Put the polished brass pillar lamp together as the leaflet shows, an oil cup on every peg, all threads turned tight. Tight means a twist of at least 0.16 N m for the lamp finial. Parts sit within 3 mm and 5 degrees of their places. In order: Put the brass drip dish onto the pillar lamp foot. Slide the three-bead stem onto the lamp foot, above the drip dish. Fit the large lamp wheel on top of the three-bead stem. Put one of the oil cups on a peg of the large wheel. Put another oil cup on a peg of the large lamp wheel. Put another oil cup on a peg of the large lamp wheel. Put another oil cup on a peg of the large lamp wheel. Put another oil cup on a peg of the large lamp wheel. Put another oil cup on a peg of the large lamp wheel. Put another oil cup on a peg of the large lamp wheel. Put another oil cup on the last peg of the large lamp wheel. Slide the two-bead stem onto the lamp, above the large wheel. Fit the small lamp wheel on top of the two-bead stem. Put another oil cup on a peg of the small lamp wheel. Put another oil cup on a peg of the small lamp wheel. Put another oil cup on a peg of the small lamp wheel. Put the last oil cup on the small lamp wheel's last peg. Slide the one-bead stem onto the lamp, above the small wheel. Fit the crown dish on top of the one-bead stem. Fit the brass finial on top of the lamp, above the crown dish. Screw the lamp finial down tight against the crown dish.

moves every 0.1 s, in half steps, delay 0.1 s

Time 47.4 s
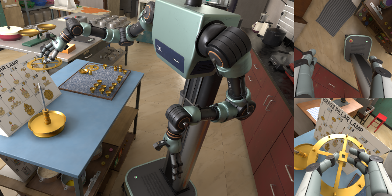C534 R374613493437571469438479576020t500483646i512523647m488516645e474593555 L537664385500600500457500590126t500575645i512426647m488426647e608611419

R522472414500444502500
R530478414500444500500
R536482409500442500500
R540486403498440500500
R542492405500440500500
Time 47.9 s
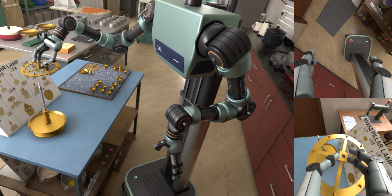C534 R382609468462571440408479533020t500483646i512523647m488516645e467601539 L537664385500600500457500590126t500575645i512426647m488426647e608611419

R539502419500450500500
R530512442500466500500
R516510473500484500500
R508500493
hold
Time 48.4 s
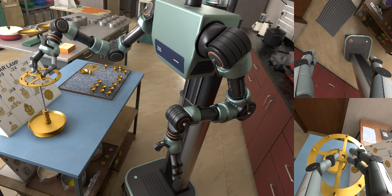C534 R389611454480571432402479507020t500483646i512523647m488516645e464604526 L537664384500600500457500590126t500575645i512426647m488426647e608611420

hold
hold
hold
R505498484498498502500
R508500467496496504500
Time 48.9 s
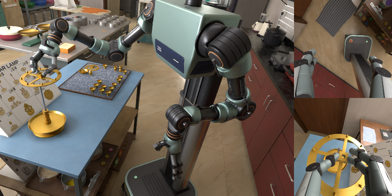C534 R389611453480570432403479506020t500483646i512523647m488516645e465605525 L537664384500600500457500590126t500575645i512426647m488426647e608611419

R507502459496496504500
R507502461496498504500
R506510476
R505518492498500502500
R504522500
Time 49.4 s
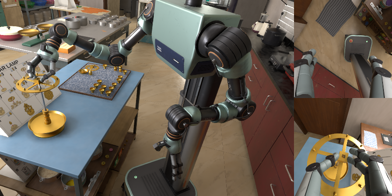C534 R390615445480568430403476505020t500483646i512523647m488516645e467608518 L537664384500600500457500590126t500575645i512426647m488426647e608611419

R504524502
R502528500
R502536500
R504558500
R504576500
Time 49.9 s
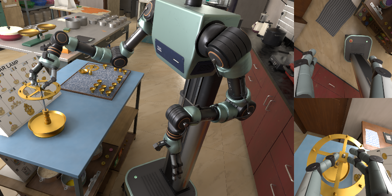C534 R390626445480568429403476505020t500483646i512523647m488516645e471611518 L537664384500600500457500590126t500575645i512426647m488426647e608611419

R502584500
R502584500
R504578502
R504566500
R502544500
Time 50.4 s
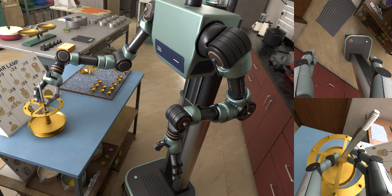C534 R390649445480568429403476505020t500483646i512523647m488516645e476615515 L537664384500600500457500590126t500575645i512426647m488426647e608611419

R502522502
hold
R504498500
hold
hold
R502498500t500500499m500487495
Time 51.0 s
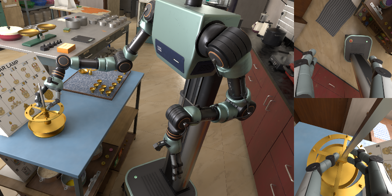C534 R390652445479568429403476505023t500480646i512524647m488517645e476615515 L537664384500600500457500590126t500575645i512426647m488426647e608611419

Rt500500499m500495499
Rt500500499i500501500m500501500
Rt500500499i500503500m500503500
Rt500498500i500504500m500504500
Rt500497500i500505500m500504500
Rt500487500i500510500m500512501
Rt500489500i500507500
Ri500502500
Ri500498500
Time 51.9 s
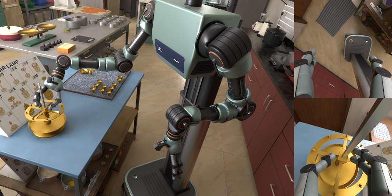C534 R390652445479568429403476505045t500469646i512533647m488528646e476615515 L537664384500600500457500590126t500575645i512426647m488426647e608611419

R502494504
R503474516
R504454536
R510454565502496498500
R518470589506492498500m500501500
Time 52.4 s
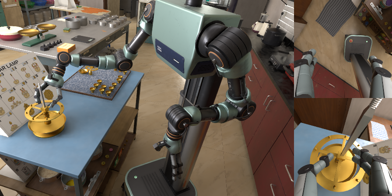C534 R390646451480568430403476505046t500468646i512531647m488530646e476613523 L537664384500600500457500590126t500575645i512426647m488426647e608611419

R531496602514486495500
R543516609522478493500
R547524607524476492500
R548526611526474492500
R550526611526474494500
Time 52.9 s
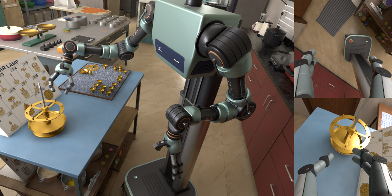C534 R400649480495580440403482485046t500468646i512531647m488531646e478605545 L537664384500600500457500590126t500575645i512426647m488426647e608611419

R550528611528476494500
R549526609526476496500
R552526611526474498500
R549526607526476500500
R549526605526476500500
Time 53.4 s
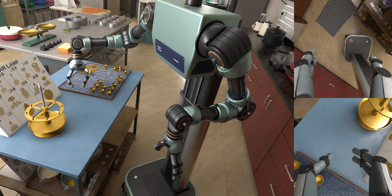C534 R414657512509592462409492459046t500468646i512531647m488531646e483591563 L537664385500600500457500590126t500575645i512426647m488426647e608611419

R547526601526476502500
R542528589524480502500
R528538558514486503500
R516546531506494502500
R507530510
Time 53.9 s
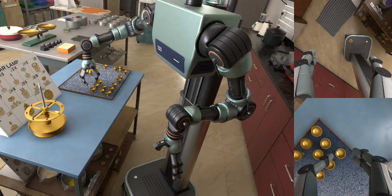C534 R424667535512598482418499443046t500468646i512531647m488531646e488584571 L537664385500600500457500590126t500575645i512426647m488426647e608611419

R502508500502500500500
hold
hold
R502514502t500504500i500496500m500496500
R504530504t500505500i500495500
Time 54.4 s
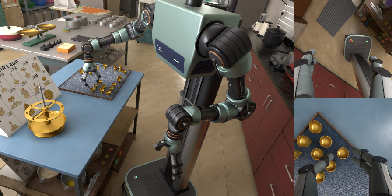C534 R424670536512598483418500443046t500468646i512531647m488531646e488587569 L537664385500600500457500590126t500575645i512426647m488426647e608611419

R504536502t500505500i500495500m500496500
R502528500502500502500t500505500i500495500m500496500
R502514498t500505500i500495500m500496500
Rt500505500i500495500m500496500
R502498500t500505500i500495500m500496500
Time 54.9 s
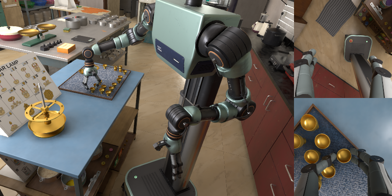C534 R425677536512598483418500443031t500476646i512524647m488525646e490592566 L537664385500600500457500590126t500575645i512426647m488426647e608611419

Rt500500499i500499500m500499500
Rt500504499i500497499m500498500
Rt500507498i500494498m500496499
Rt500510497i500493497m500494498
Ri500493498
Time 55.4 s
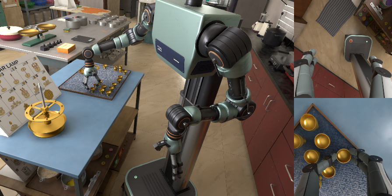C534 R425677536512598483418500443028t500477645i512522647m488524647e490592566 L537664385500600500457500590126t500575645i512426647m488426647e608611419

Ri500492498m500493498
hold
R500492498
R498464496
R493436490500502500500
